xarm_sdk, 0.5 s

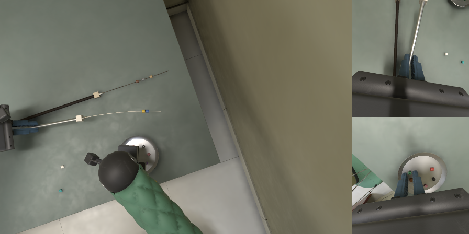R 597 263 784, 0 0 -100, 98 20 0, 13. L 632 546 823, 20 -45 -87, -91 -41 0, 7. Camera 688 167 1677, 8 1 -100, 25 -97 1
right.set_servo_cartesian([597.5, 263.0, 784.1, -179.7, 0.2, 101.4])
right.set_gripper_position(102)
left.set_servo_cartesian([632.0, 546.2, 823.5, 179.8, -29.4, -65.4])
left.set_gripper_position(54)

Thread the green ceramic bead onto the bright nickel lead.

right.set_servo_cartesian([597.2, 263.5, 776.5, -179.8, 0.1, 101.4])
right.set_gripper_position(55)
left.set_servo_cartesian([632.0, 546.3, 823.8, 179.8, -29.4, -65.4])
left.set_gripper_position(0)
